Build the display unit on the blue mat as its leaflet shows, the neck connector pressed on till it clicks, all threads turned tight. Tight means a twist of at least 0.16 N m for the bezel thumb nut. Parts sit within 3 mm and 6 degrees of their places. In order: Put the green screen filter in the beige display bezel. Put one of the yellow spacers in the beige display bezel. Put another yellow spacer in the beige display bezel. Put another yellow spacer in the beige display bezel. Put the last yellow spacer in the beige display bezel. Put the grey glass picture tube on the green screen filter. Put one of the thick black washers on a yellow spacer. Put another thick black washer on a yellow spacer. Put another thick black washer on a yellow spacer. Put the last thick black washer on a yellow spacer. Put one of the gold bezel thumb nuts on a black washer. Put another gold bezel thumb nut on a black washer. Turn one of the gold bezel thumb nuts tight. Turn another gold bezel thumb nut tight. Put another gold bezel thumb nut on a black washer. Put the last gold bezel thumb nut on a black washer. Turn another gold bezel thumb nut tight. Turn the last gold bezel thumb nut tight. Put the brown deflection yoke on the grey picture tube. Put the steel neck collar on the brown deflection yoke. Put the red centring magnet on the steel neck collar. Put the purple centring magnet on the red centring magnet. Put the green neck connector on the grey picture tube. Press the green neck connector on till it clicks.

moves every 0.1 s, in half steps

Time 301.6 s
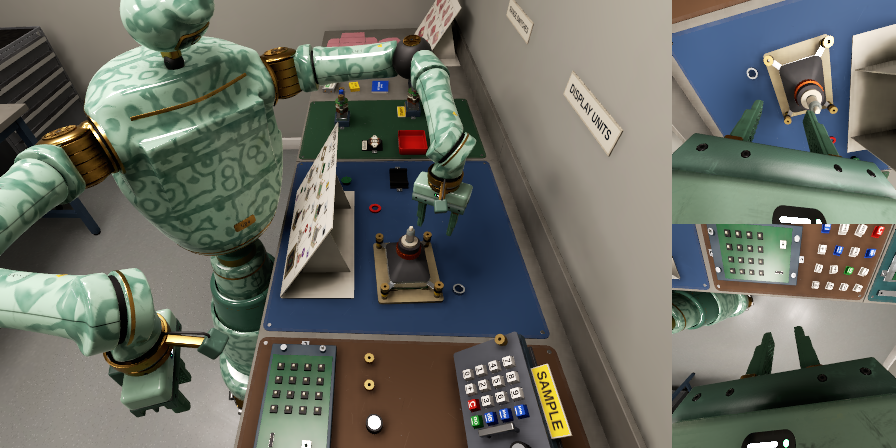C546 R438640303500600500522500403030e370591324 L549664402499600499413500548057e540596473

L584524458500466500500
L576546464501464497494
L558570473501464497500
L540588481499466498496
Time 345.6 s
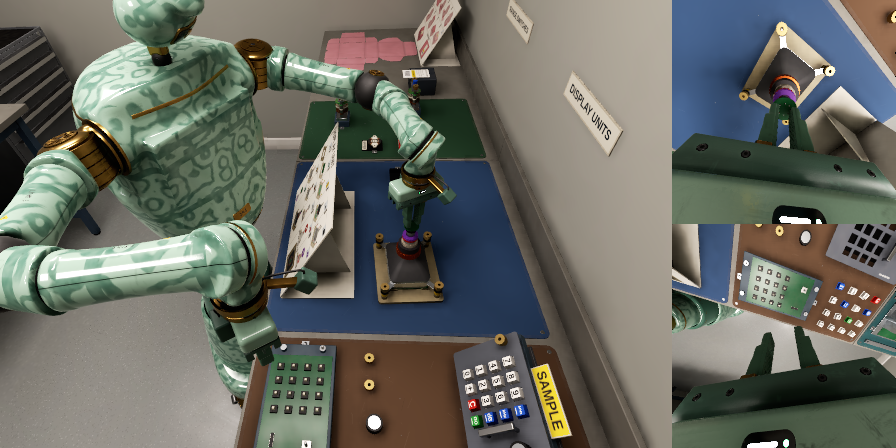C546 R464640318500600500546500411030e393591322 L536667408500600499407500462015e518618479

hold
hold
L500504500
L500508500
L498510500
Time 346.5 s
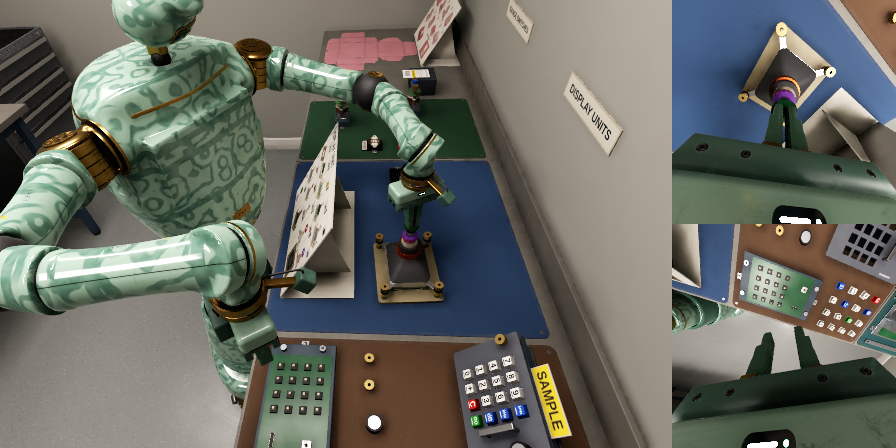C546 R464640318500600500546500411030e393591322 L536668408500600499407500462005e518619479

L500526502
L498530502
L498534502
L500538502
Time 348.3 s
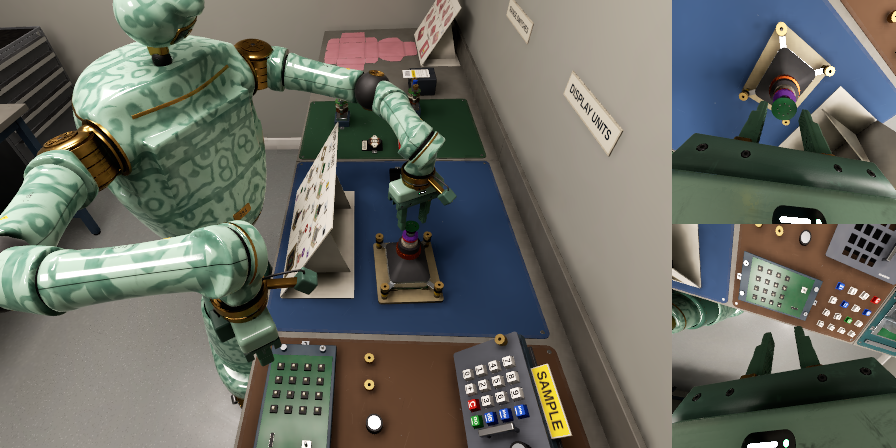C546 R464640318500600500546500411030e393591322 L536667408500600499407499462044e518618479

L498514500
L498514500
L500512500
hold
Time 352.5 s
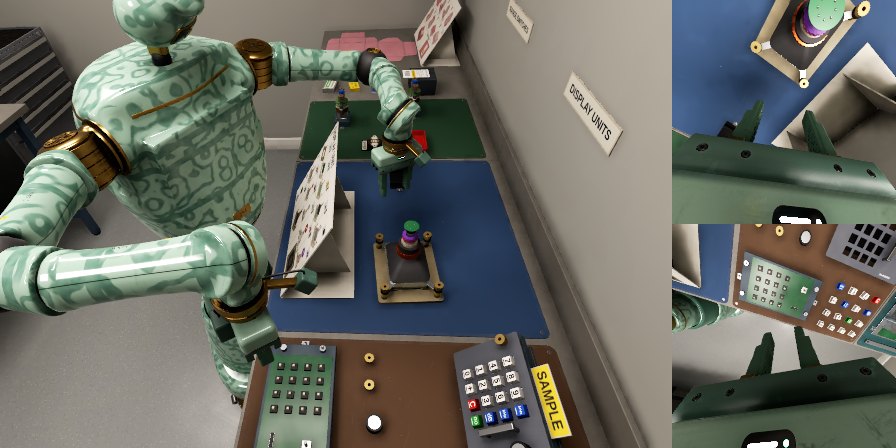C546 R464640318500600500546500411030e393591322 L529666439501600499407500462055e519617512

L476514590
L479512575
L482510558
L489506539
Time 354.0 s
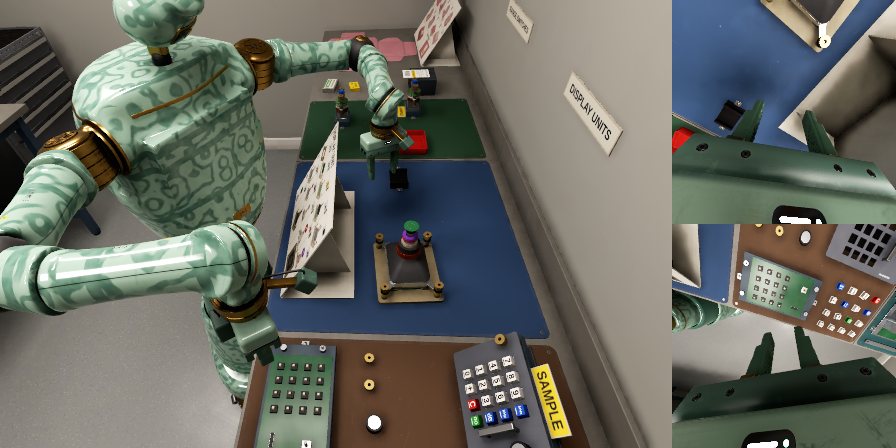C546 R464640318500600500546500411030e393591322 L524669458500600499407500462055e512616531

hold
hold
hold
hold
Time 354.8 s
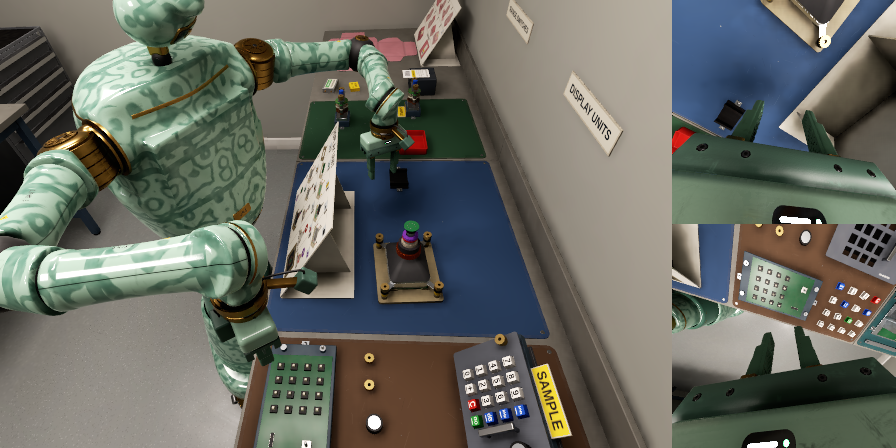C546 R464640318500600500546500411030e393591322 L524669459500600499407500462055e512616531

done
